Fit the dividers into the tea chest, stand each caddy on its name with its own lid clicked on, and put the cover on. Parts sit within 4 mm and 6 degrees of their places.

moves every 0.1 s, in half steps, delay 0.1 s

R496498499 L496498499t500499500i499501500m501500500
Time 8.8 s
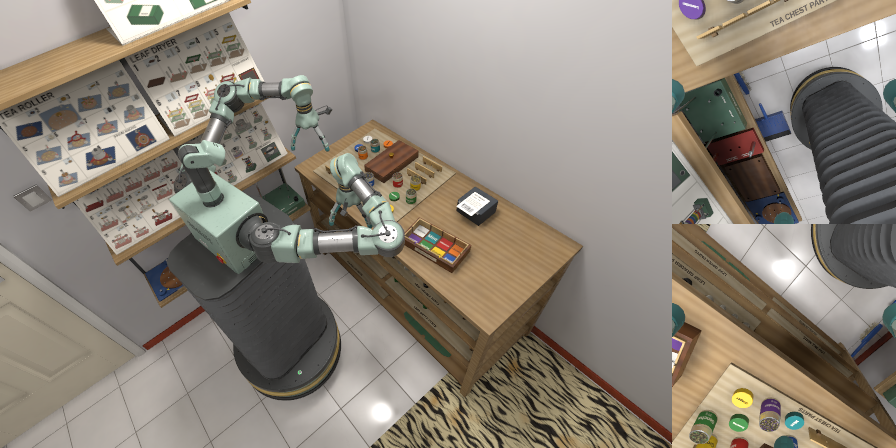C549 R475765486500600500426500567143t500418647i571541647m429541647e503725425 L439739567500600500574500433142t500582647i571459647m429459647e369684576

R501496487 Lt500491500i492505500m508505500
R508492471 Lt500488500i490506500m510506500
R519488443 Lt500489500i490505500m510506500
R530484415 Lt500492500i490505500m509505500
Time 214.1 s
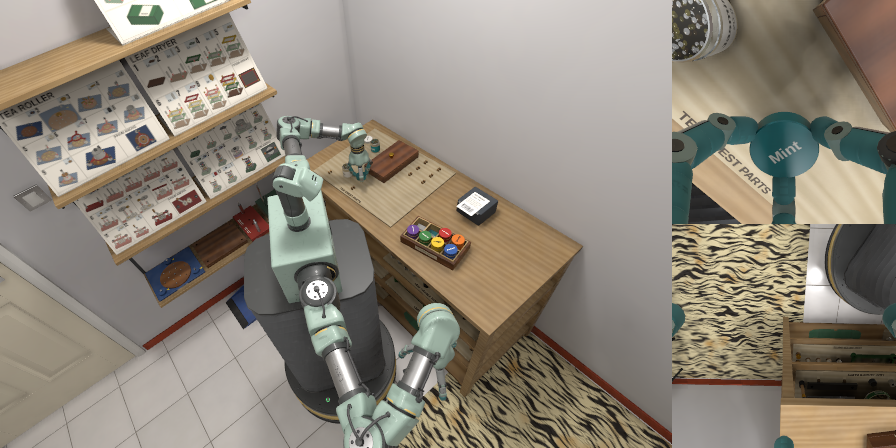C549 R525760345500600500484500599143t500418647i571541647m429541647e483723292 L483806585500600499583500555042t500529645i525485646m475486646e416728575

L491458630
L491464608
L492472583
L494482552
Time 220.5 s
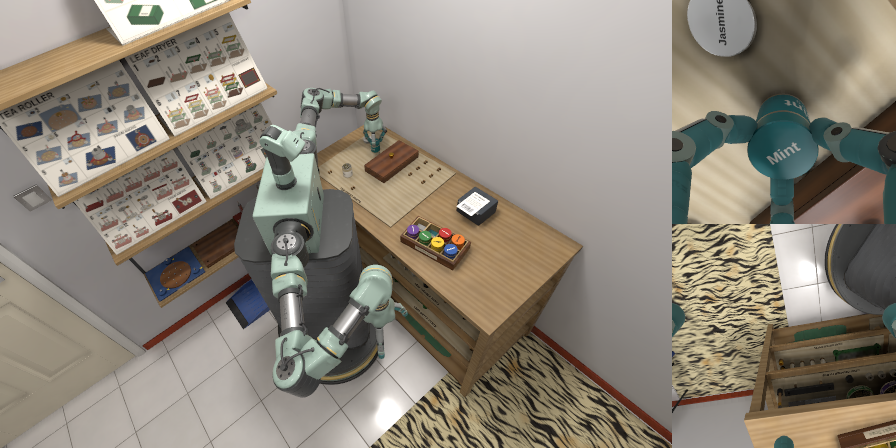C549 R493760373500600500504500600143t500418647i571541647m429541647e442723331 L503808641501600502592499539041t500528645i526485645m477485644e439728622

L496456500
L496450499
L496460499
hold
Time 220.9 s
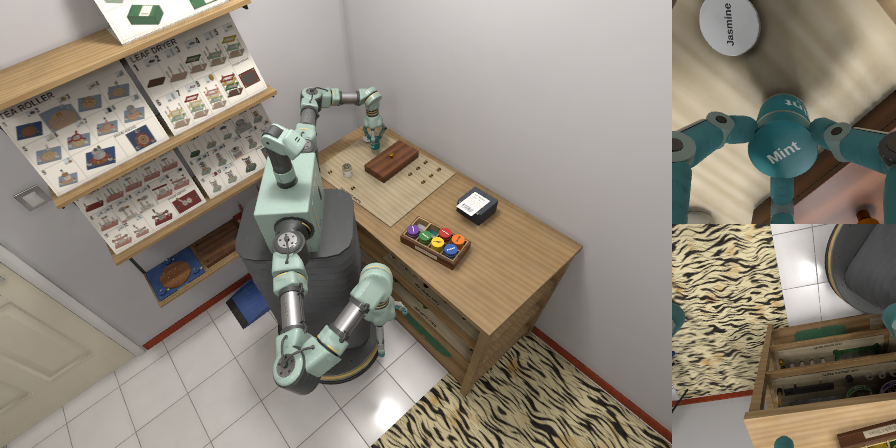C549 R493760374500600500504500600143t500418647i571541647m429541647e442723331 L503803642500600501592499539041t500528645i526485645m477485644e437727622

L498488499
hold
hold
hold
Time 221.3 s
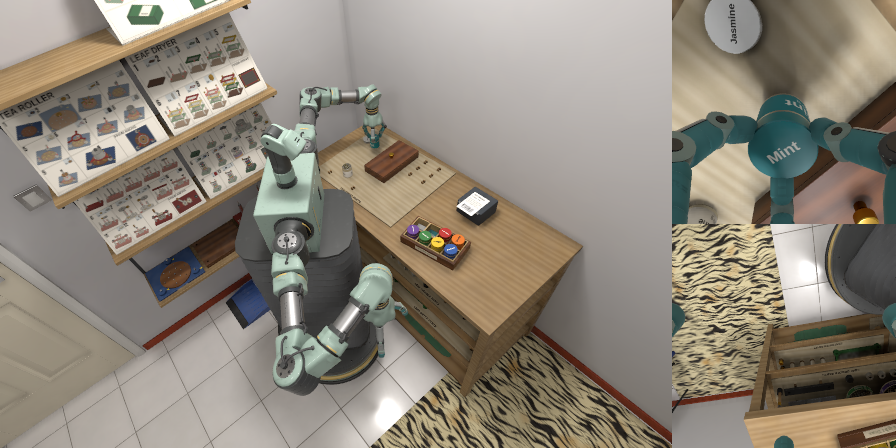C549 R493760374500600500504500600143t500418647i571541647m429541647e441723331 L503801642500600501592499538041t500528645i526485645m477485644e437727622

L502468490t500465479i456525465m540525467
L505444478t500468483i459523470m537523472
L516426450500498500500t500470485i462522474m535522475
L523426421t500472486i464521476m534521477
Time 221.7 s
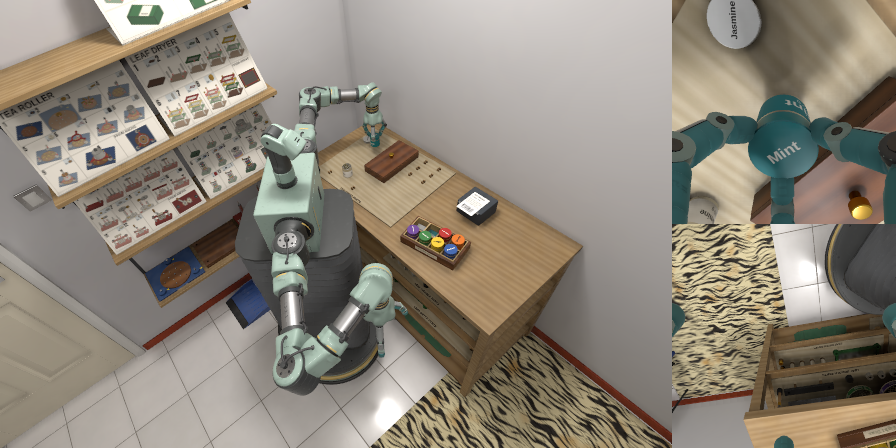C549 R493760374500600500504500600143t500418647i571541647m429541647e441723331 L504797640500600501592499539041t500528645i525485645m477485645e436727622

L534438393t500473487i465520478m532520479
L540454374500498500500t500473488i466520479m532519480
L542472364t500474488i467519480m531518481
L544484358497498501500i468519480
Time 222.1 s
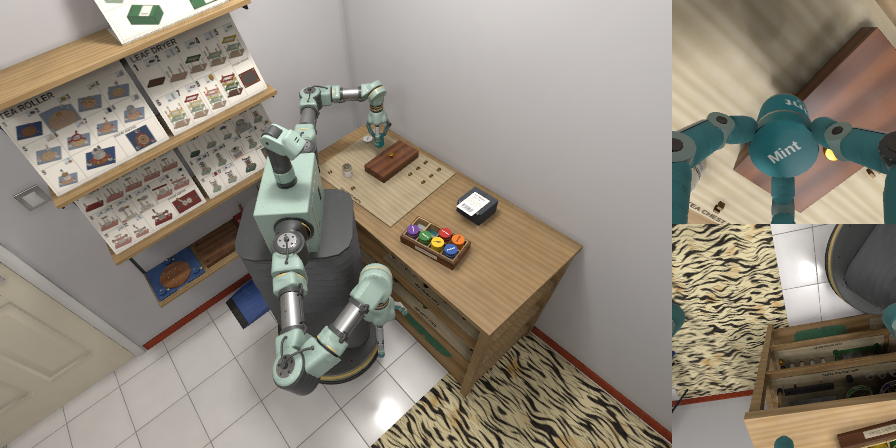C549 R493760374500600500504500600143t500418647i571541647m429541647e442723331 L509788625500600501592499540041t500529645i526486646m477486645e438726622

L545492356497496501500
L546494355t500475489i468518481m530518482
L546496355
Re501500503 L544498354500498500500e594498482
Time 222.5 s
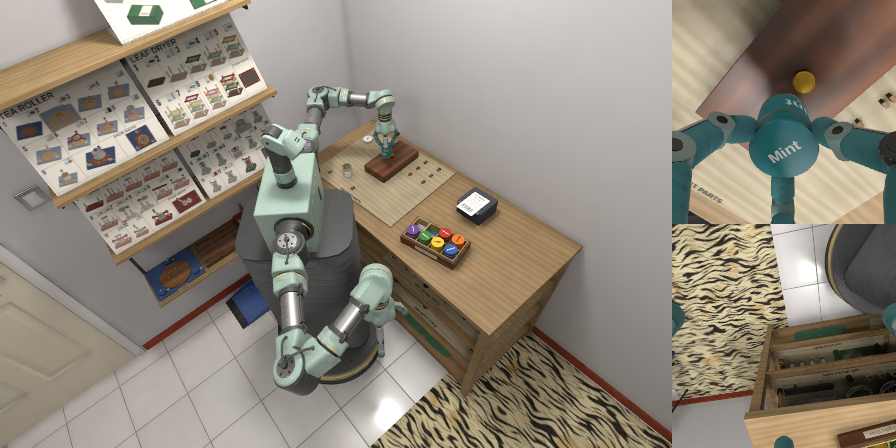C549 R493760374500600500504500600143t500418647i571541647m429541647e442723331 L516787603500600501591500541042t500529645i526486646m477486645e447726621

L544498354498498499500i469518482m529517482
L546496355
L545496356498498499500
L545498356500496500500
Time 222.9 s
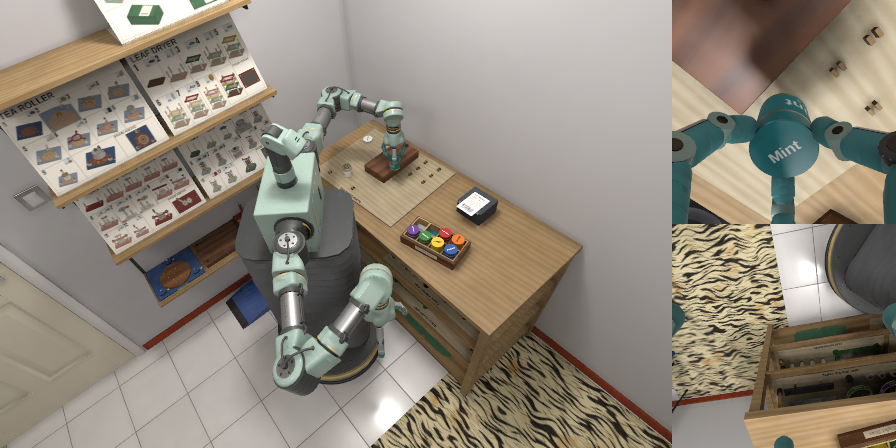C549 R493760374500600500504500600143t500418647i571541647m429541647e441723331 L524787581500600501591500542042t500529645i526486646m477486645e461726618

L545498356e623502446
L546498355e623500435
L546496355498498499500
L544496354498498499500
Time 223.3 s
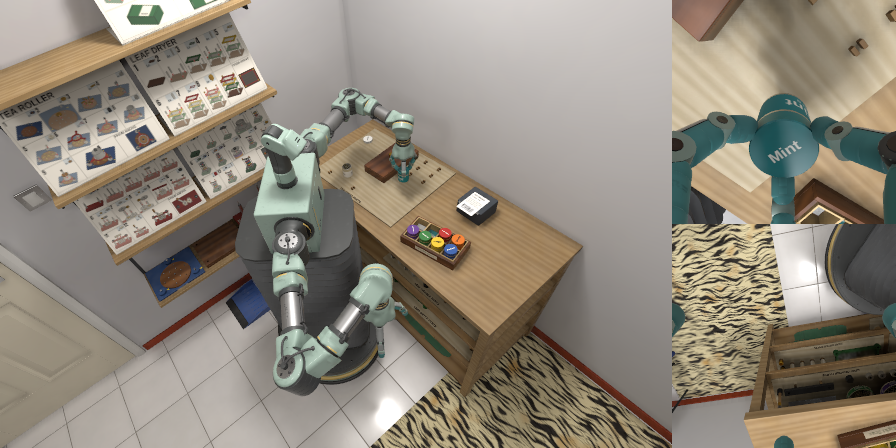C549 R493760374500600500504500600143t500418647i571541647m429541647e441723331 L531787560500600501590500543042t500529645i526486646m477486645e479727611

L543496356
L543498356498496499500
L545498356
L545498356
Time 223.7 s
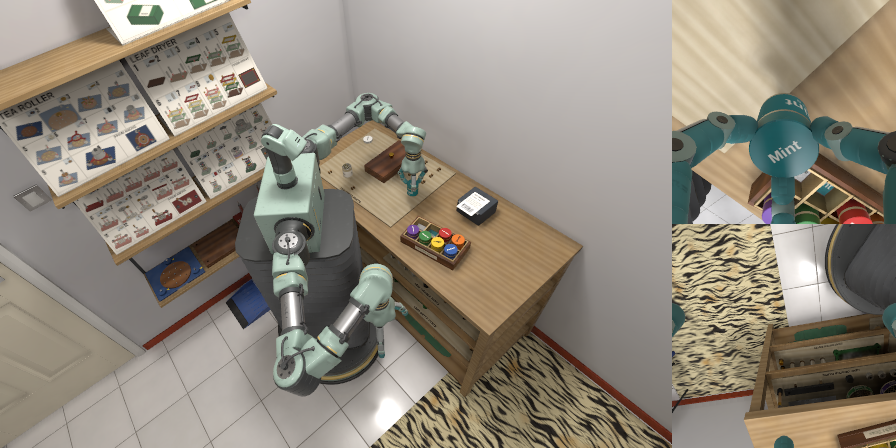C549 R493760374500600500504500600143t500418647i571541647m429541647e441723331 L538787538500600500589500545042t500529645i526486646m477486645e497727598

L545498356500498500500
L544498358500498500500
L543500362
L541504372498498499500
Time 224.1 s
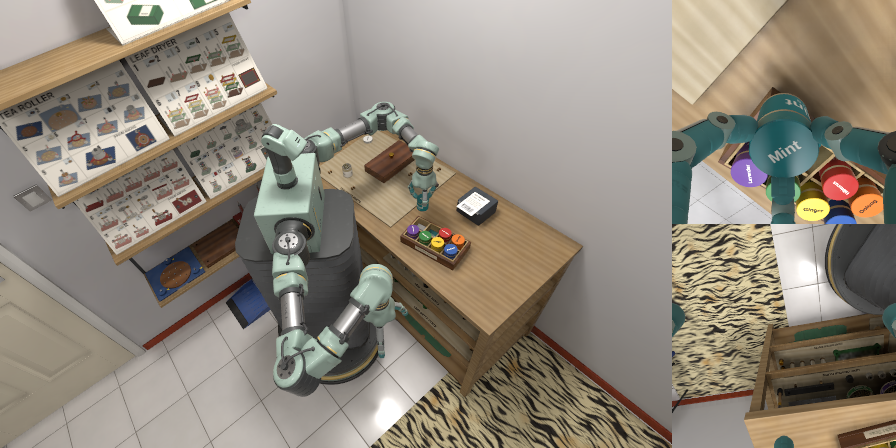C549 R493760373500600500504500600143t500418647i571541647m429541647e441723331 L545787516500600500589500546042t500529645i526486646m477486645e512728581

L533510391
L526514414498498499500
L515512446
L507508473
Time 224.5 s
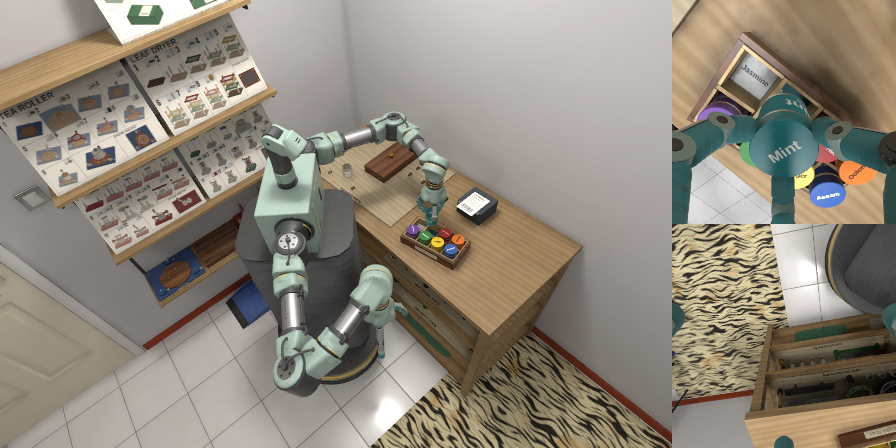C549 R493760373500600500504500600143t500418647i571541647m429541647e441723331 L551789499499600500588501547042t500529645i526486646m477486645e520730564

hold
hold
hold
hold
hold
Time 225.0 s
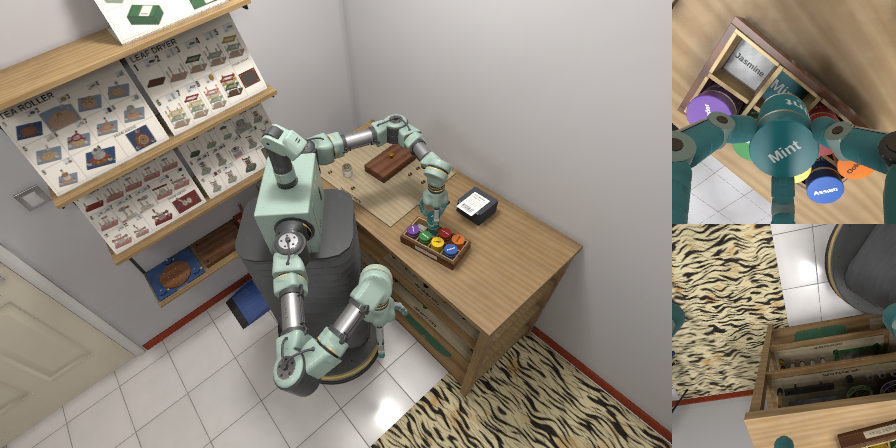C549 R493760373500600500504500600143t500418647i571541647m429541647e441723331 L552790496500600500588500547042t500529645i526486646m477486645e521731560

hold
L499498504
L498498506
hold
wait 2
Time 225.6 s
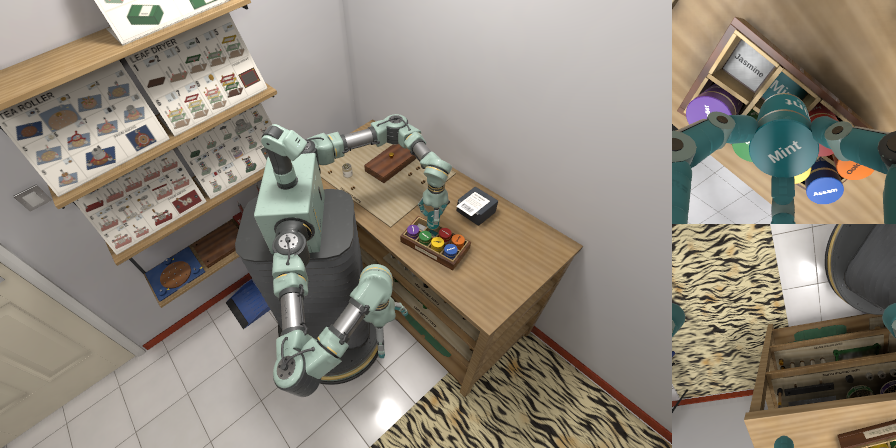C549 R493760373500600500504500600143t500418647i571541647m429541647e441723331 L552790497500600500588500547042t500529645i526486646m477486645e521731561

hold
L497514501503500497500
L498532499
L498548499505500498500
L498556499
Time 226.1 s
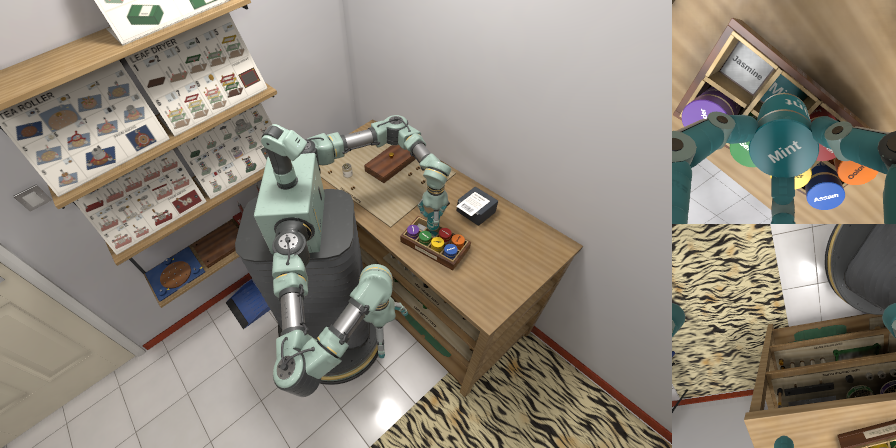C549 R493760373500600500504500600143t500418647i571541647m429541647e441723331 L552793497501600501588499547042t500529645i526486646m477486645e521731560

L499558502
L499558502501500498500
L499552504
L497546503
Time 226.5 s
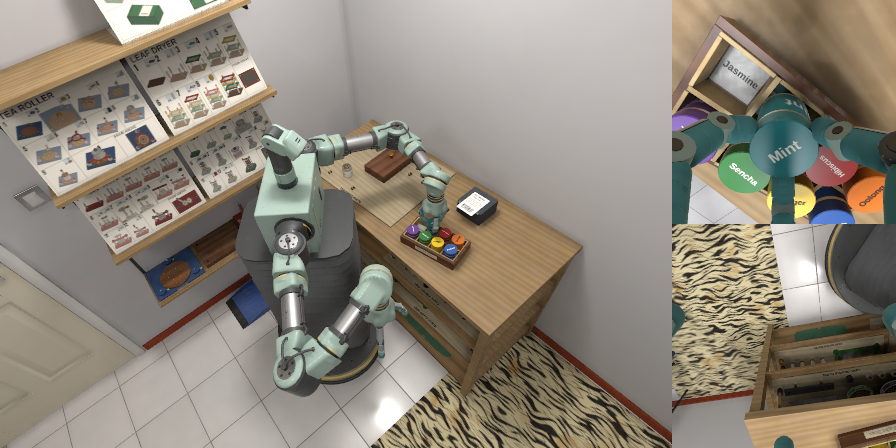C549 R493760373500600500504500600143t500418647i571541647m429541647e441723331 L552802497501600502588498547042t500529645i526486646m477486645e521737559

L497530501
hold
hold
hold
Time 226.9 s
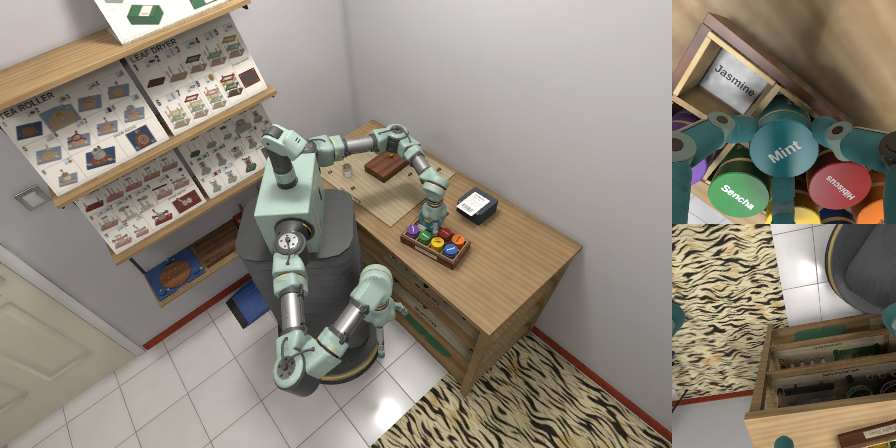C549 R493760373500600500504500600143t500418647i571541647m429541647e441723331 L552807497501600502588498547042t500529645i526486646m477486645e521741559

hold
Lt500487495i484510493m516509493
Lt500499500i499500500m501500500
Lt500501500i501499500m499499500
Lt500502500i502499500m498499500
Lt500503500i502498500m497499500
Lt500503500i502498500
Lm498499500
Lt500502500i502499500m497498500
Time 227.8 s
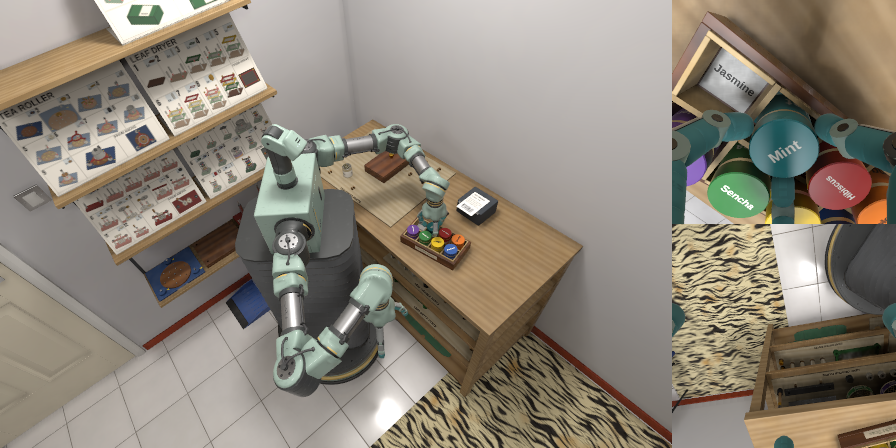C549 R493760373500600500504500600143t500418647i571541647m429541647e441723331 L552807497501600502588498547051t500534646i530483646m473483645e521741559

Li502499500m496498501
Lt500502500
L499486504t500501501
L499464504i501499500
L495438513m499500500
L488420530t500501500
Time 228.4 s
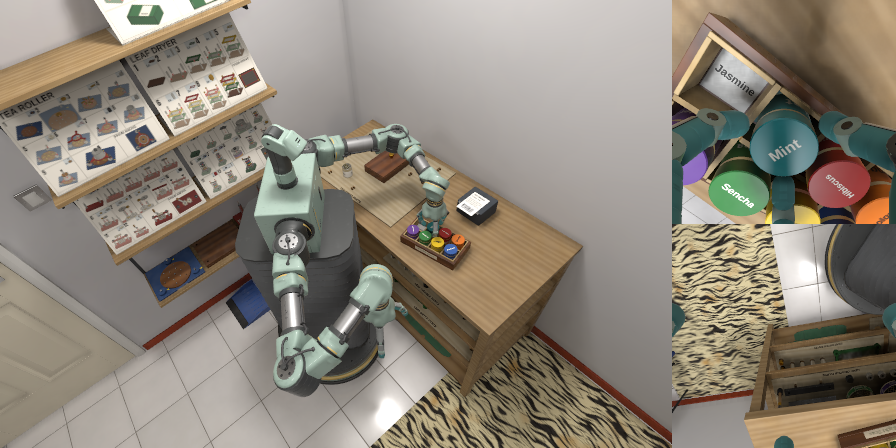C549 R493760373500600500504500600143t500418647i571541647m429541647e441723331 L552805497501600503588498547057t500536647i532482646m469481646e521740559

L476426559500502500500
L466448594
L457472623499504502500
L451488638499504502500
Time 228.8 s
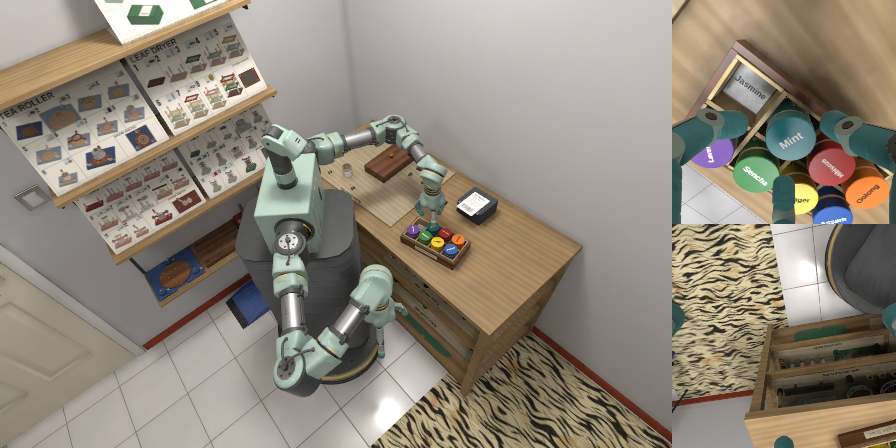C549 R493760373500600500504500600143t500418647i571541647m429541647e441723331 L550795503502600502589497546058t500537647i532481646m468481646e519733566

L451496644499504502500
L448498645500504500500
L448498645500504500500
L448498645500504500500
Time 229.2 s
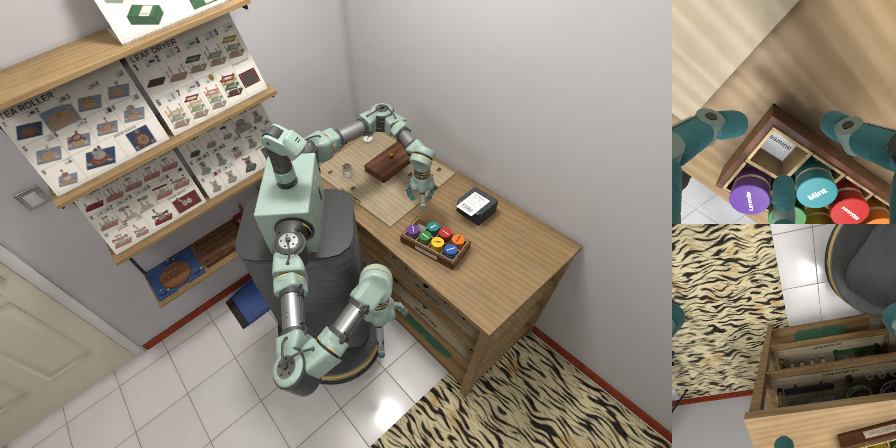C549 R493760374500600500504500600143t500418647i571541647m429541647e441723331 L543794524501600502589498545058t500537647i532481646m468481646e508731585

L448498645499504502500
L448498645499504502500
L448498645499504502500
L448498645500506500500
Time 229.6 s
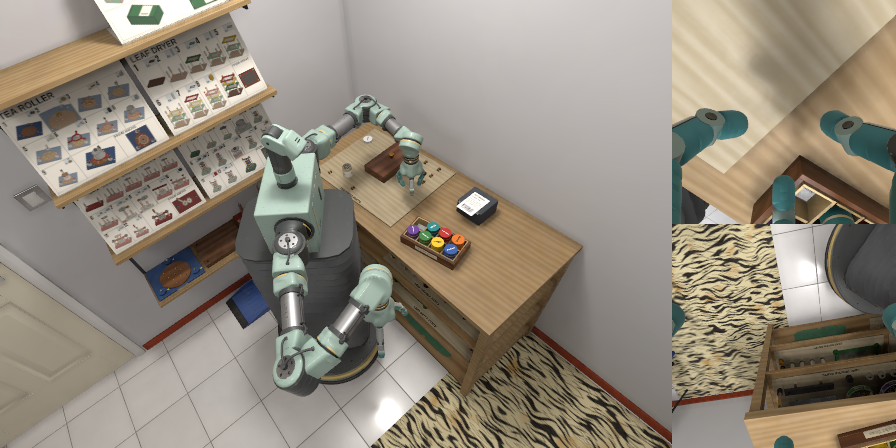C549 R493760374500600500504500600143t500418647i571541647m429541647e441723331 L535794546501600501590498543058t500537647i532481646m468481646e492730602

L449498643
L449498643500504500500
L449498643500504500500
L448498645500504500500
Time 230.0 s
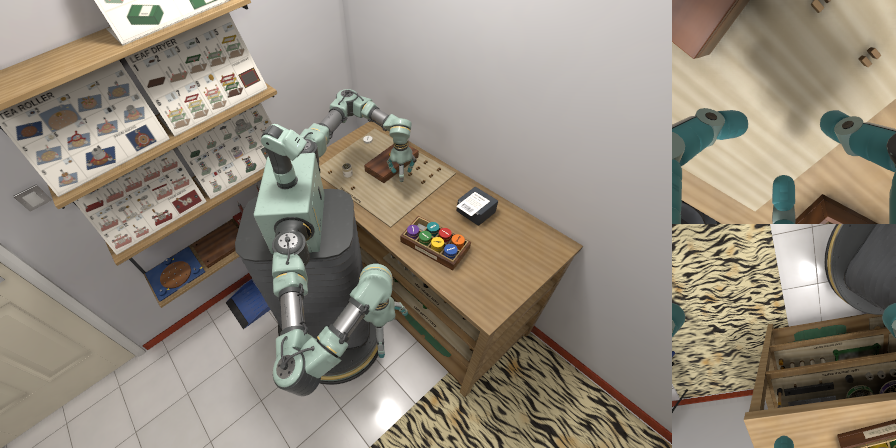C549 R493760374500600500504500600143t500418647i571541647m429541647e441723331 L527794568501600501591499540058t500537647i532481646m468481646e474729613

L448498645500504500500
L448498645500504500500
L449496643500504500500
L449496643500504500500
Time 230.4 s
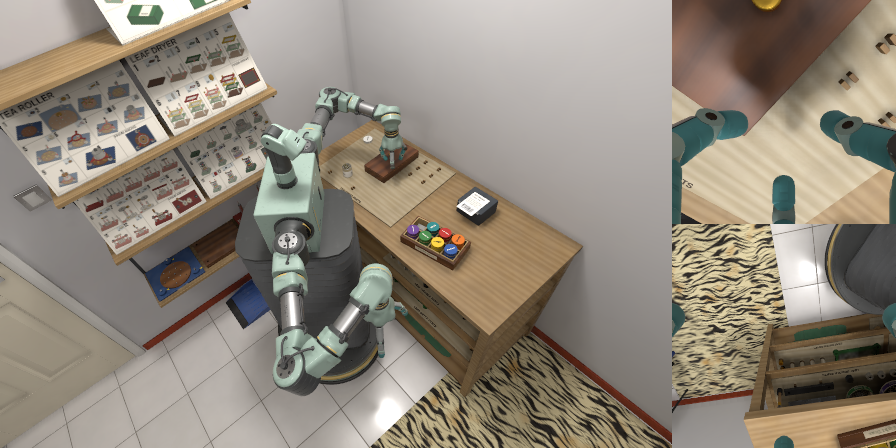C549 R493760374500600500504500600143t500418647i571541647m429541647e441723331 L520794590501600500592499538058t500537647i532481646m468481646e456727619

L449496643500504500500
L449498643502504501500
L449498643502504501500
L449498643502506501500
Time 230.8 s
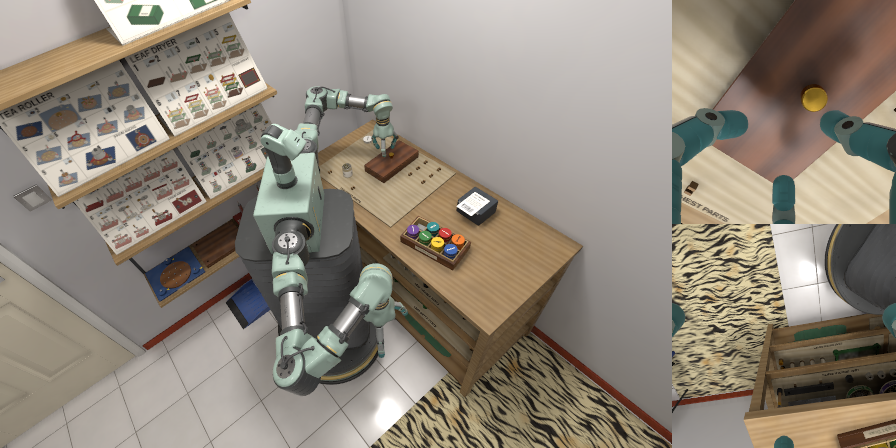C549 R493760374500600500504500600143t500418647i571541647m429541647e441723331 L513794611501600500593499537058t500537647i532481646m468481646e443726622

L449498643e460500503
L448496645500504500500e471502503
L449496643500504500500e482502501
L447496642500504500500e496500500
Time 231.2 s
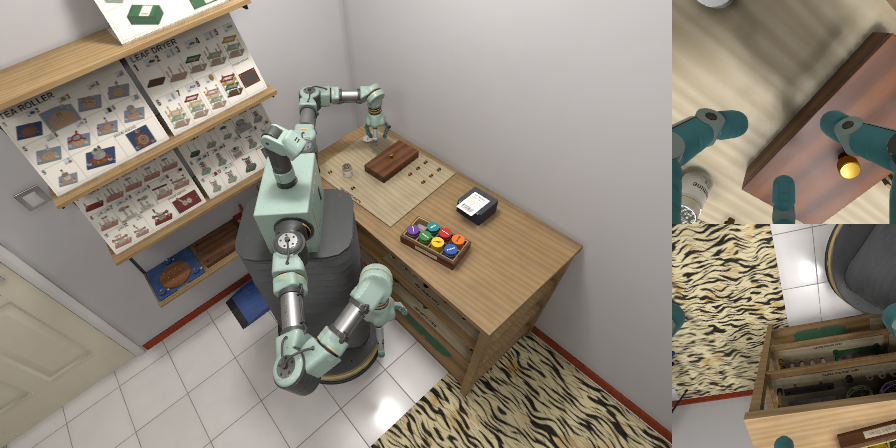C549 R493760374500600500504500600143t500418647i571541647m429541647e442724331 L505794633500600500594500534058t500537647i532481646m468481646e436726622

L448500639500506500500e509500499
L451506633e522502500
L460516609e529504499
L473530573e527506498
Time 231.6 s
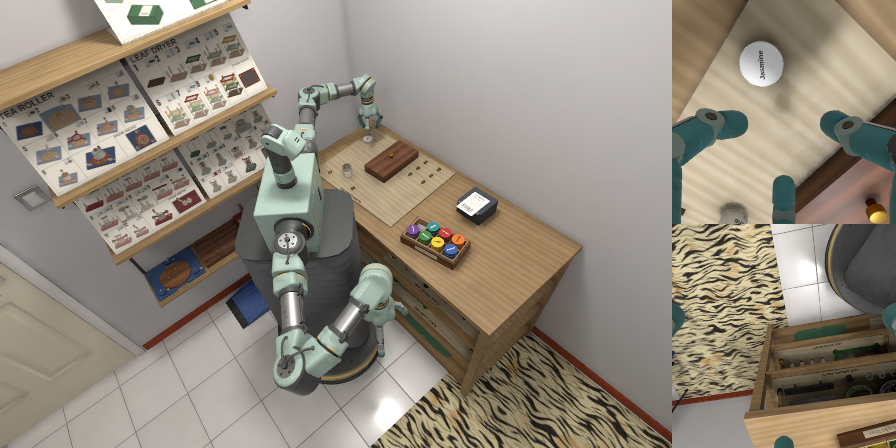C549 R493760374500600500504500600143t500418647i571541647m429541647e442724331 L498794655500600499595500532058t500537647i532481646m468481646e436726622

L484532539e520506497
L492524514e512504498
Le505502498
hold
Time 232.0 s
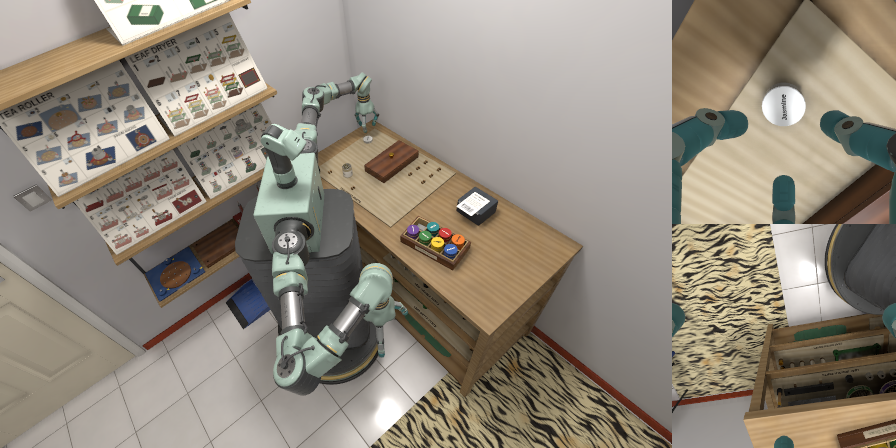C549 R493760374500600500504500600143t500418647i571541647m429541647e442724331 L495799664500600499595500531058t500537647i532481646m468481646e440727622

hold
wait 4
L498496495
hold
hold
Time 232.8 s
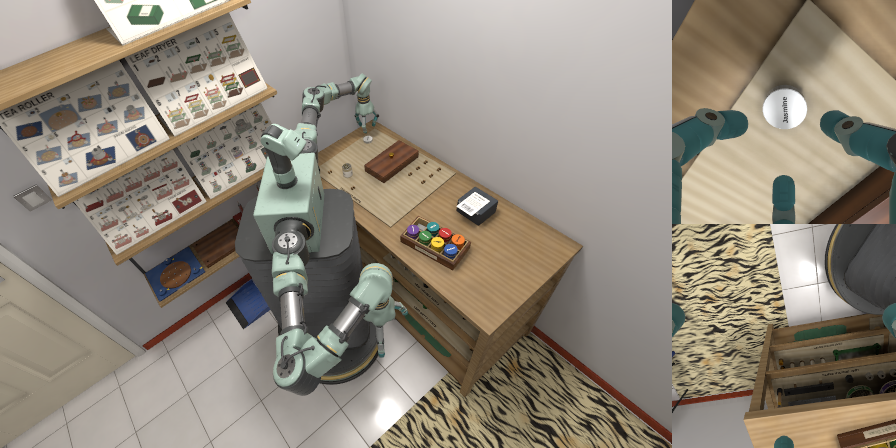C549 R493760374500600500504500600143t500418647i571541647m429541647e442723331 L494800664500600500595500531058t500537647i532481646m468481646e439727622

hold
hold
L498512499500502500500
L499530497
L499554497
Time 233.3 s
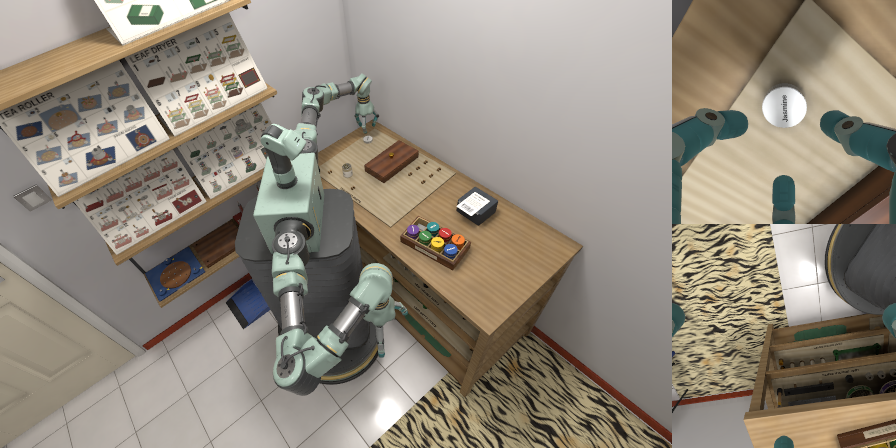C549 R493760374500600500504500600143t500418647i571541647m429541647e442723331 L494800664500600500595500531058t500537647i532481646m468481646e439727622

L499568497
L498572499
L498568499
L498558499
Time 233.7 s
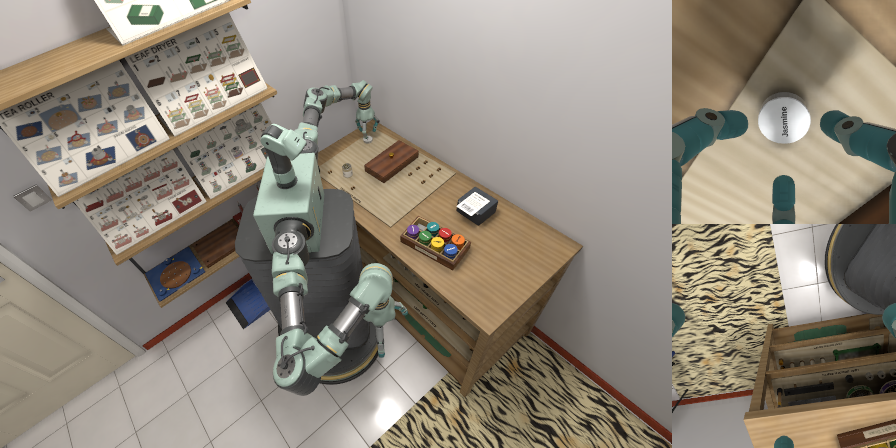C549 R493760374500600500504500600143t500418647i571541647m429541647e442723331 L495809663500600500595500531058t500537647i532481646m468481646e442728622

L498546499
L496530499
hold
hold
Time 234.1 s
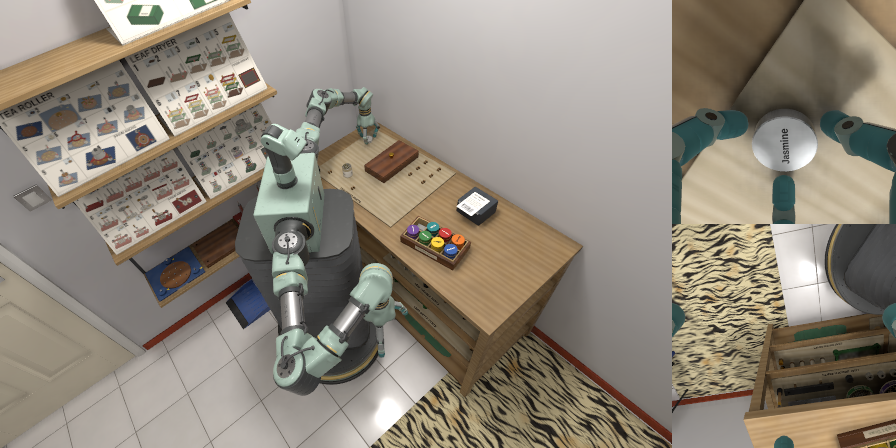C549 R493760374500600500504500600143t500418647i571541647m429541647e442723331 L494818664500600500595500531058t500537647i532481646m468481646e446730621

hold
hold
Lt500496500i497502500m503502500
Lt500495500i496502500m504502500
Lt500495500m504502500
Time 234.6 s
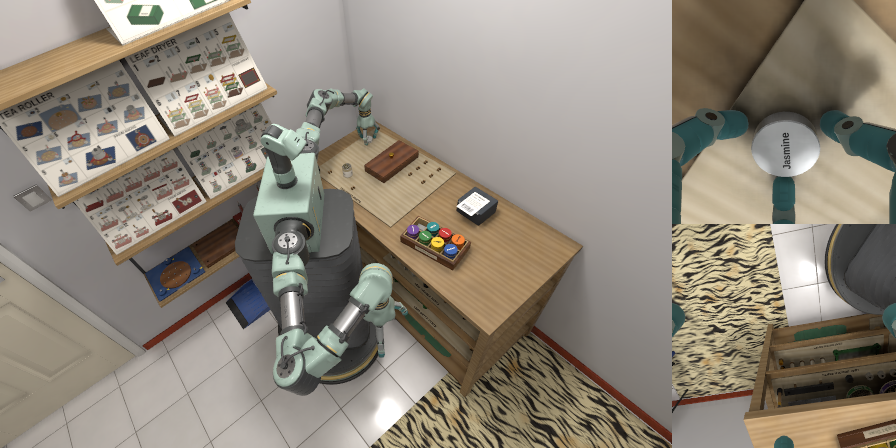C549 R493760374500600500504500600143t500418647i571541647m429541647e442723331 L494818664500600500595500531057t500537647i532482646m469482646e446730621

Lt500495500i496502500m504502500
Lt500495500i496502500m504502500
Lt500495500m504503500
Lt500501500i499500500m499500500
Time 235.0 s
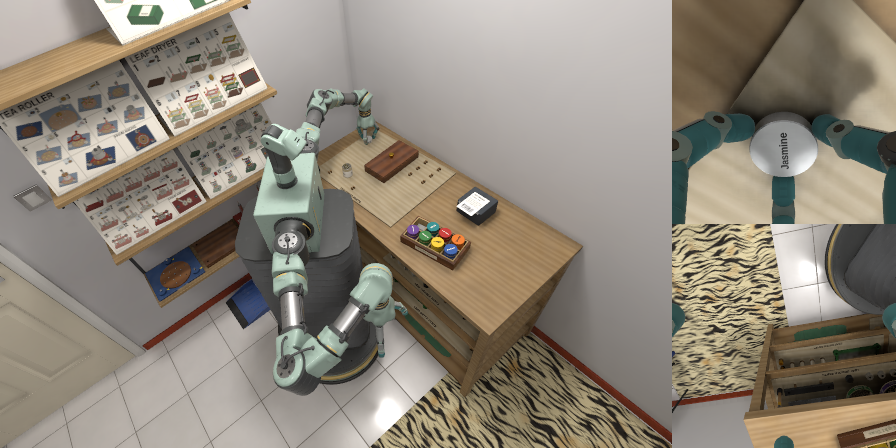C549 R493760374500600500504500600143t500418647i571541647m429541647e442723331 L494818664500600500595500531047t500531647i527484646m473484647e446730621

Lt500490496i488507495m513508495
Lt500479491i475515488m525515487
Lt500471486i467519480m534520479
L498494499i469518481
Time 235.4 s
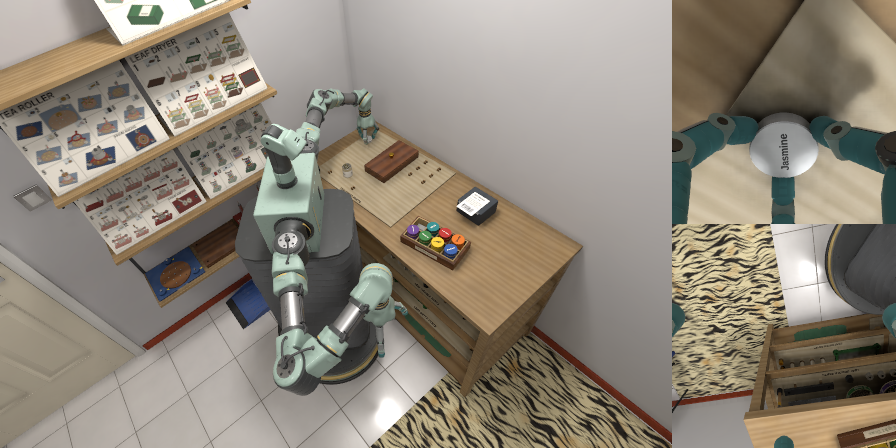C549 R493760374500600500504500600143t500418647i571541647m429541647e442723331 L494818664500600500595500531042t500529646i525486645m474484646e446730621

L498472499
L499446497
L499412497m532521480
L499386497
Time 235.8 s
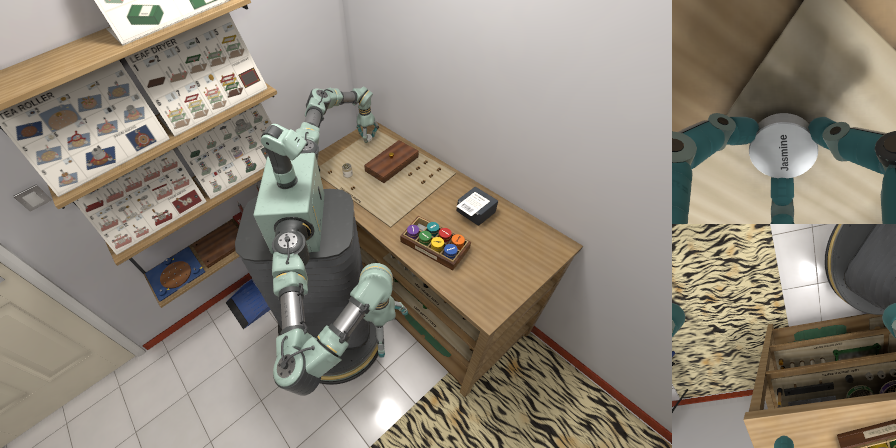C549 R493760374500600500504500600143t500418647i571541647m429541647e442723331 L494815664500600500595500531042t500528646i524486645m475484646e445730621

L498368499
L498360499
L498360499
L498368499
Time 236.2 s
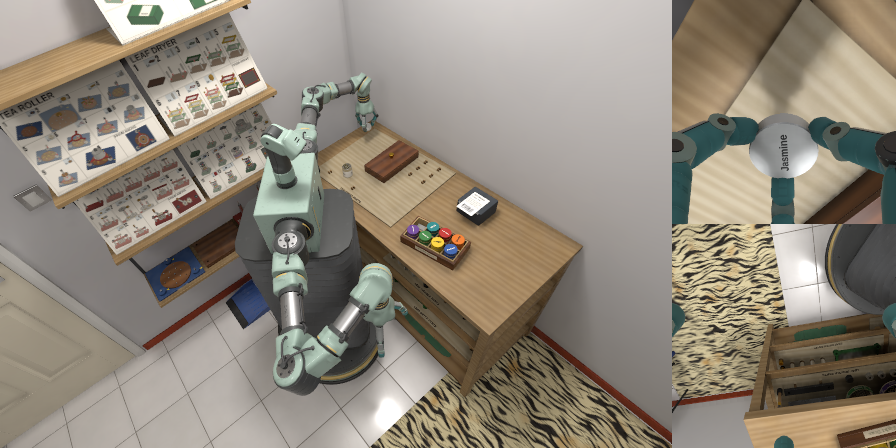C549 R493760374500600500504500600143t500418647i571541647m429541647e442723331 L495796664500600500595500530042t500528646i524485645m475484646e439726622

L496388499e499494502
L496414499e504498501
L496446499e506500502
Le506500500
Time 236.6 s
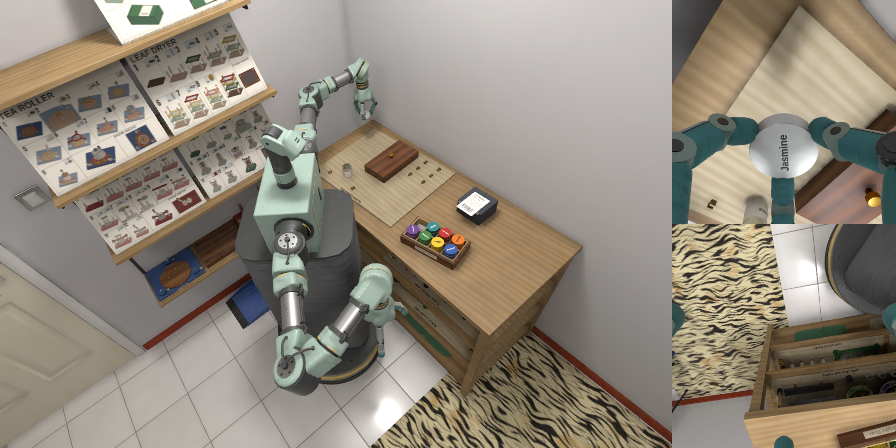C549 R493760374500600500504500600143t500418647i571541647m429541647e442724331 L494779664501600500595500531042t500528646i524485645m475484646e437725622

hold
hold
hold
hold
B500499500
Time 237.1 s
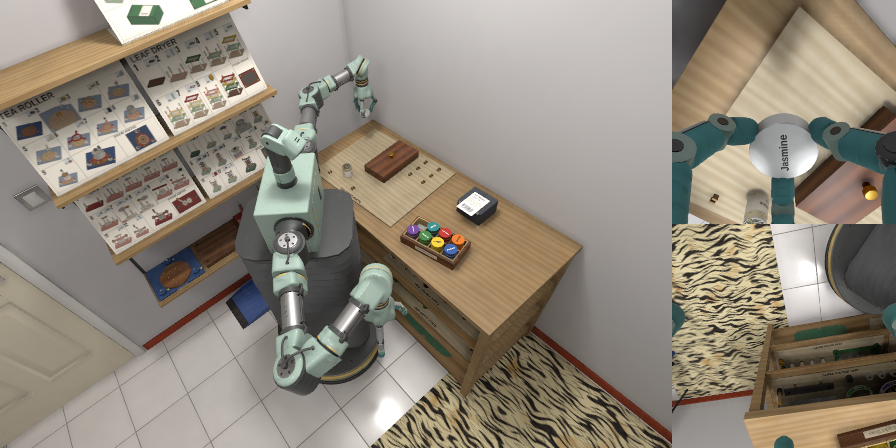C549 R493760374500600500504500600143t500418647i571541647m429541647e442723331 L494777664500600500595500531042t500528646i524485645m475484646e438725622

B503493505
L499496497 B509482513
L500494494502500501500 B516468522
B522457529
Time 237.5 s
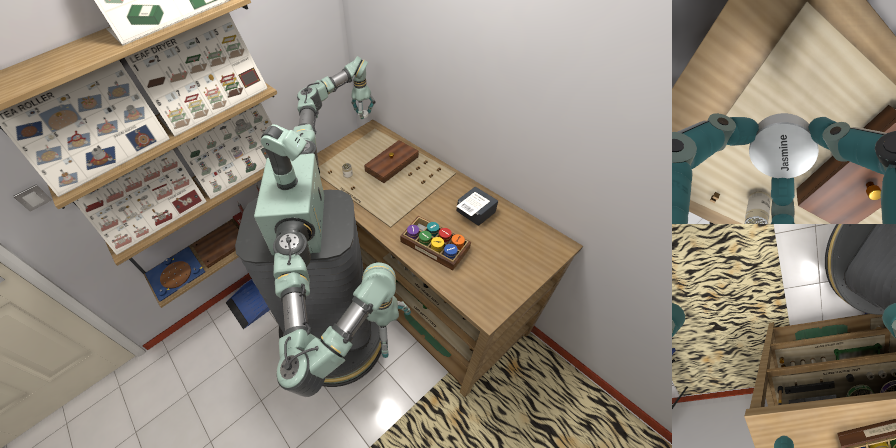C549 R498759371500600499501501600143t500418647i571541647m429541647e449724325 L490778661500600499594500534042t500528646i524485645m475484646e436725615

B527448534
L501492492 B529444537
B529444538
B527448536
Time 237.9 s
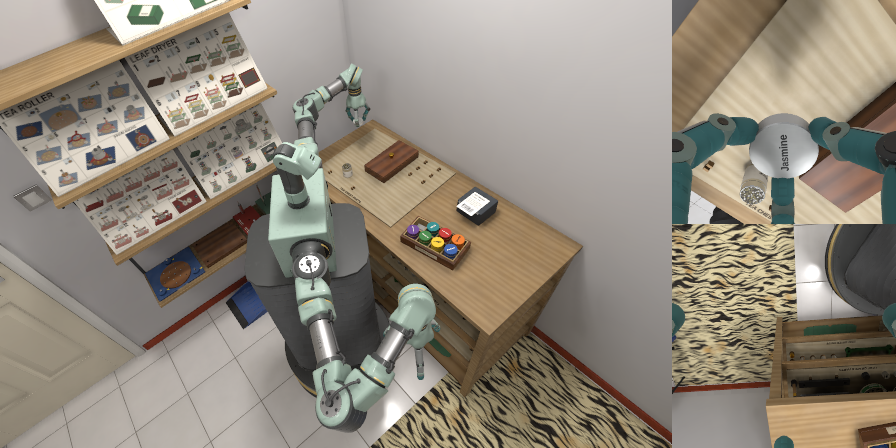C549 R518760356500600500492500600143t500418647i571541647m429541647e468724311 L484777644500600501591500542042t500528646i524485645m475484646e433725599

B524454532
B519464525
B512477516
B505490507
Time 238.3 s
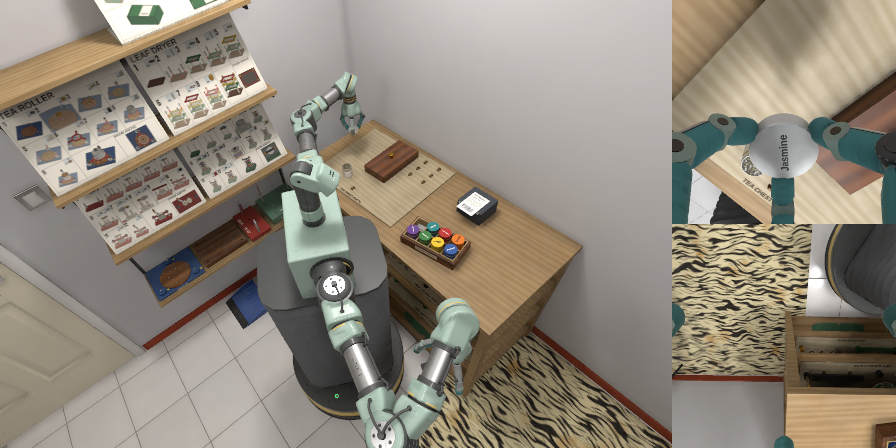C549 R537760347500600500484500599143t500418647i571541647m429541647e493723296 L479776631500600501587500549042t500528646i524485645m475484646e431725580

hold
Lm532522480
hold
hold
